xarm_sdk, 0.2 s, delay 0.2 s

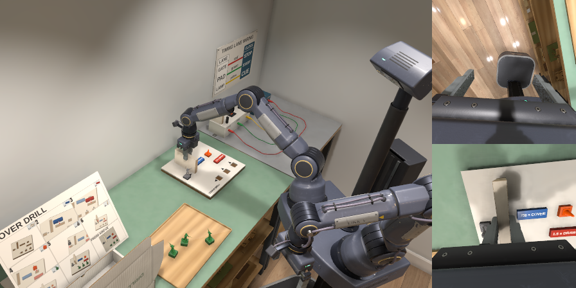R 375 -654 95, 0 0 -100, -87 -49 0, 19. L 408 179 321, 0 0 -100, 0 -100 0, 110. Base. Camera 941 639 1236, -39 -70 -60, -90 42 10
right.set_servo_cartesian([374.7, -654.3, 95.3, 179.7, 0.1, -60.5])
right.set_gripper_position(147)
left.set_servo_cartesian([407.8, 178.6, 320.9, -180.0, 0.1, 0.0])
left.set_gripper_position(850)
base.move(0.0, 0.0, 0.0)

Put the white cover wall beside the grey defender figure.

right.set_servo_cartesian([374.4, -654.3, 94.1, 180.2, 0.0, -60.5])
right.set_gripper_position(328)
left.set_servo_cartesian([408.0, 178.5, 320.9, -180.0, 0.1, 0.0])
base.move(0.1, 0.0, 0.0)
